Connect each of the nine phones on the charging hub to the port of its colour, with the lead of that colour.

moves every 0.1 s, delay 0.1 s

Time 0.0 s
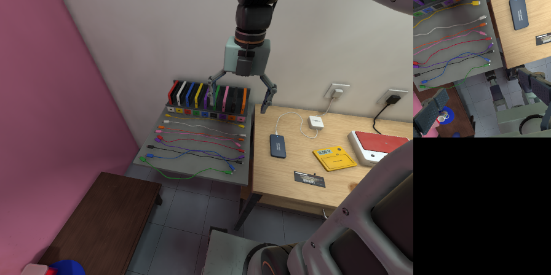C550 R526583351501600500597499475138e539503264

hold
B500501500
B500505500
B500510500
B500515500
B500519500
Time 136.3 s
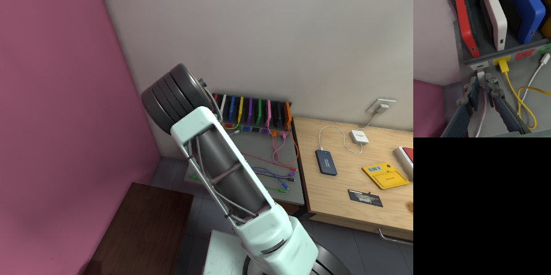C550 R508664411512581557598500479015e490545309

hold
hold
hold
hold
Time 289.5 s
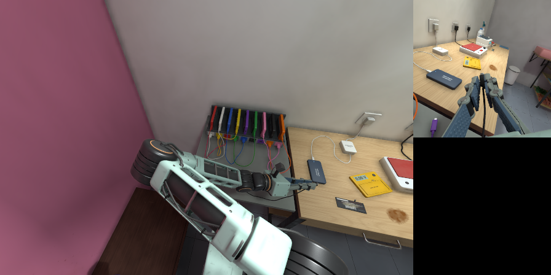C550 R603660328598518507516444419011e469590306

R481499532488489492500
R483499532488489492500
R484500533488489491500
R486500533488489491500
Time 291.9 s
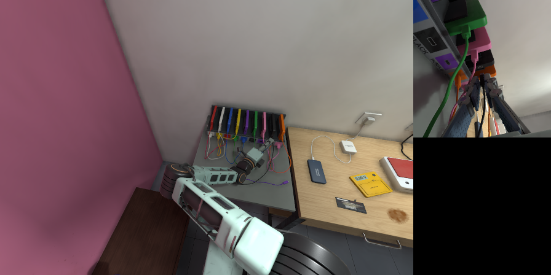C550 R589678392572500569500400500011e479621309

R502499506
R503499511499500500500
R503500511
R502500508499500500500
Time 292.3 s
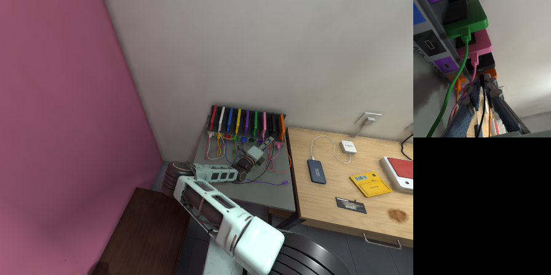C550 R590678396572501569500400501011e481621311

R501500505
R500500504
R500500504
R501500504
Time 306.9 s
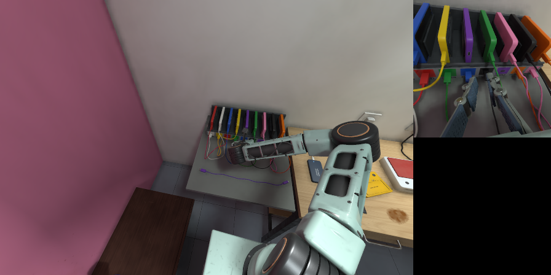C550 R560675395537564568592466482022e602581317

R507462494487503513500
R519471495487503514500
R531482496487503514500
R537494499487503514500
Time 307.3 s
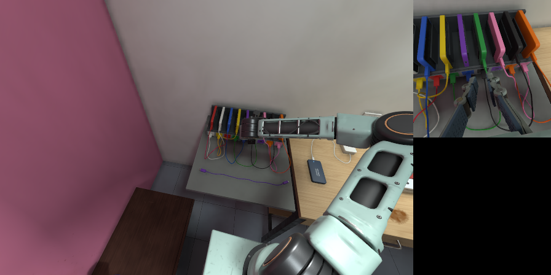C550 R565661392525581552597482482022e611567303

R536503504488503513500e517504478
R530509512490502512500e511515491
R521513518491502510500e503521505
R512514519495501505500
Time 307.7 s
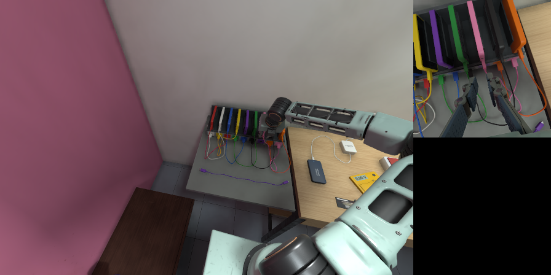C550 R578662394511592538598496481022e615569298

R506512516498501501500
R502506509
R501502503
R500500500501500500500
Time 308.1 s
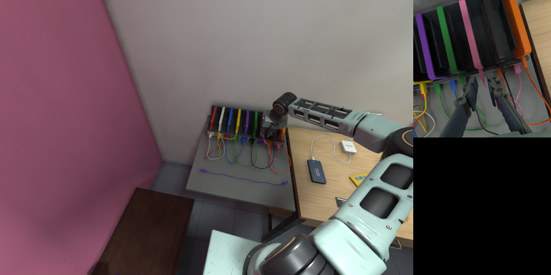C550 R582667401507594533598500479022e613575303

hold
R500501500
R500507501
R501514502
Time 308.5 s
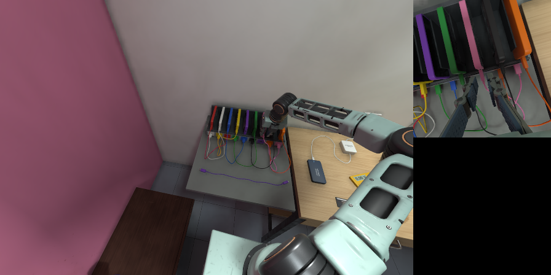C550 R582667401507594533598500479022e614575303

R501516502
R500514501e501510501
R500508500
hold
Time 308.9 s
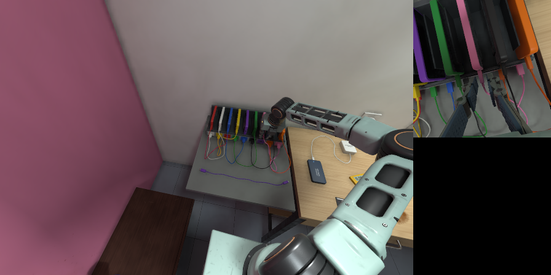C550 R582673402507594533598500479022e613579304

hold
hold
R500500500500500500479
hold
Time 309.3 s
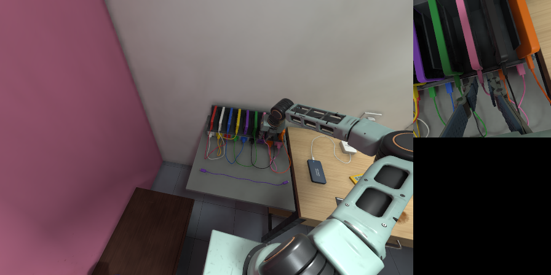C550 R582674402507594534598500479021e613579304

hold
hold
hold
hold
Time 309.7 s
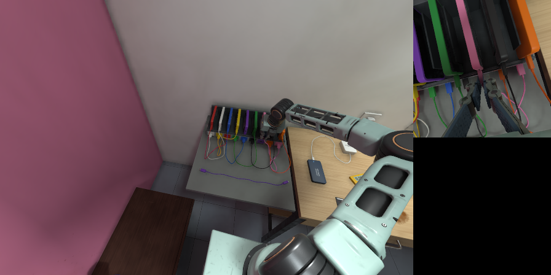C550 R582674402507594534598500479007e613579304

R500500500503500499500
R500502499508500498500
R501502501509500498500
R501500505506500499500
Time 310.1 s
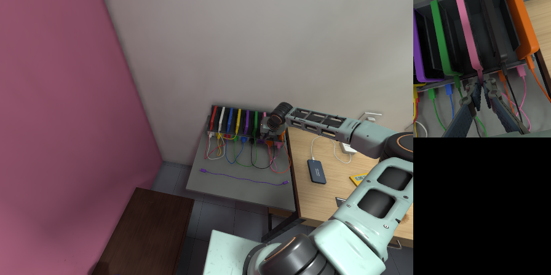C550 R582674402509590542598500479007e615579302

R501499508
R501498508
R502498507
R502498506
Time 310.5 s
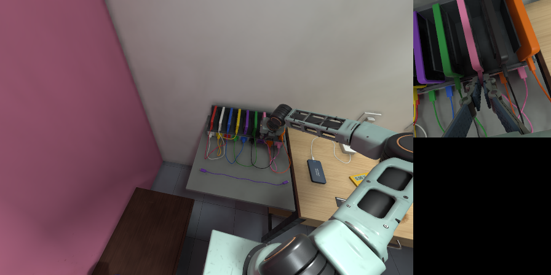C550 R582674403509590542598500479007e615579303

R501499504502499500500
R500499502
R500500501501500500500
R501499501
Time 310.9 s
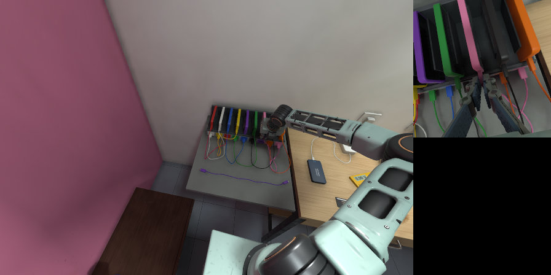C550 R582674402509590543598500479007e615579302

hold
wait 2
R500499501500500500512
R500498500
R499493496e503498495
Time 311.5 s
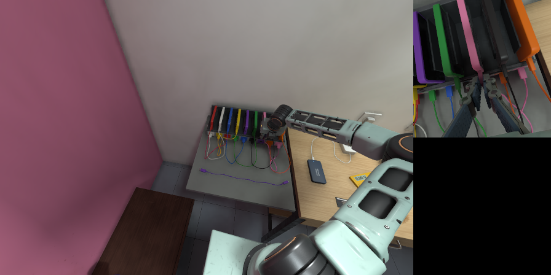C550 R582674402509590542598500479010e615579302

R499486492
R500481484501502499500
R503481476502504498500
R506487470503508497500e508485480
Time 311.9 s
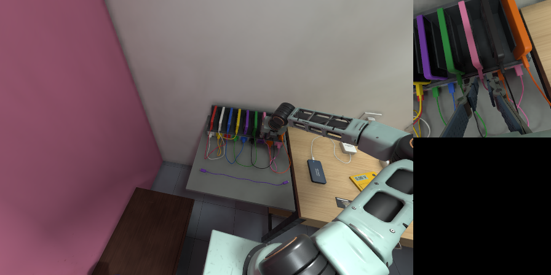C550 R582669398510590543598500478019e616575298

R509496467505513496500e508492482
R510503467506515495500e506498487
R510507468506515495500e505502491
R510508468505515494500e505505494
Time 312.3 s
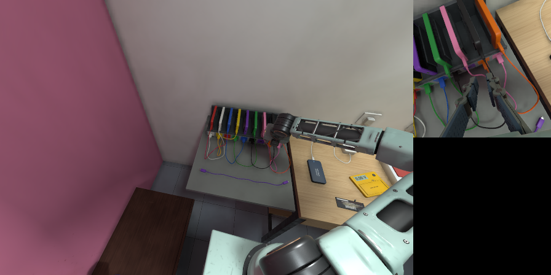C550 R586666383525585547591496459019e621571289

R511508467505515494500e504510497
R511508468506515495500
R511508468506516495500
R510508467506516494500
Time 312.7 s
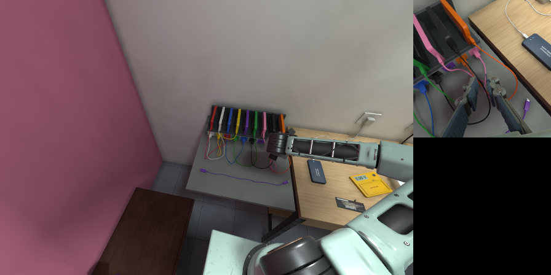C550 R590669370540578548581494442019e622574287

R510508468506515494500
R510509468506515494500
R510509469506516494500e496517513
R509513470506516494500e490511522
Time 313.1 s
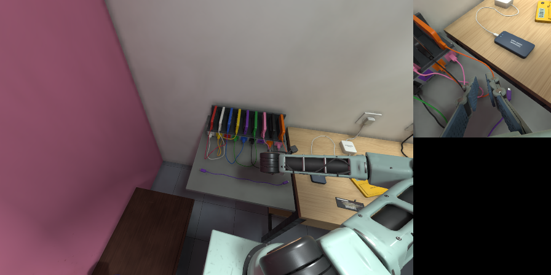C550 R594673356556570544565495424019e622581290

R509516473506515494500e485508528
R507520479505514495500e486516526
R504522486504512496500e486521524
R502521493503509497500e486518522
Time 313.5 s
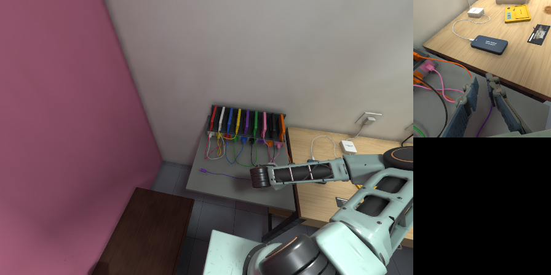C550 R598681344572560535544499410019e616589302

R500517498502506498500e488515516
R500510499
R500503499
hold
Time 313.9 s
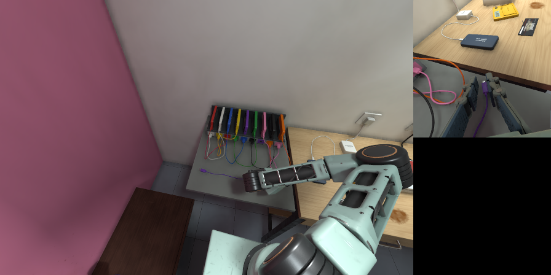C550 R598687342576557531538500407019e613593306

hold
R498509501500501500500
R497517501
R498518501
